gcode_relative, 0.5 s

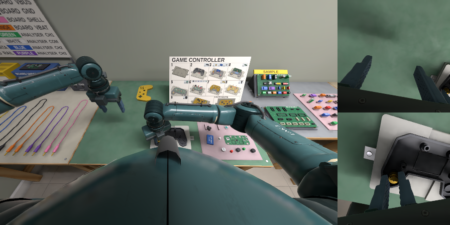R 339 47 36, -1 0 -100, 45 -89 0, 17. L 447 256 129, 0 0 -100, -1 -100 0, 75. Base. Head 0 52. Camera 105 0 535, 62 0 -78, -1 -100 0

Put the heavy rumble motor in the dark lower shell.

T1 G91 G1 X0.4 Y-0.1 Z-3.8 A0.0 B0.0 C0.0 S13.7
